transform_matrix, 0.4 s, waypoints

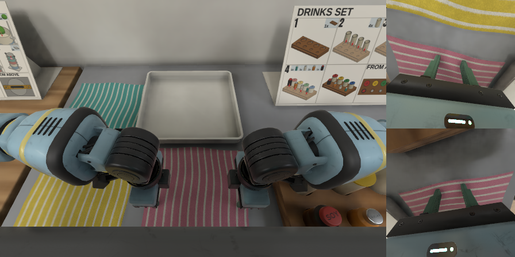R 322 -121 14, 0 0 -100, -100 2 0, 48. L 325 96 14, 1 0 -100, 100 -3 1, 49. Base. Head 0 55. Camera 191 0 486, 57 0 -82, 0 -100 0
right matrix: -0.018 -1.000 -0.002 0.322 -1.000 0.017 0.004 -0.121 -0.004 0.002 -1.000 0.014; gripper: 0.048
left matrix: 0.030 0.999 0.011 0.325 1.000 -0.030 0.001 0.096 0.001 0.011 -1.000 0.014; gripper: 0.049
base: 0.000 0.000 0.000
head: 0.000 0.960

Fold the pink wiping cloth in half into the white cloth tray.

right matrix: -0.018 -1.000 -0.012 0.321 -1.000 0.018 0.003 -0.121 -0.003 0.012 -1.000 0.011; gripper: 0.044
left matrix: 0.030 0.999 0.011 0.325 1.000 -0.030 0.001 0.096 0.001 0.011 -1.000 0.012; gripper: 0.044
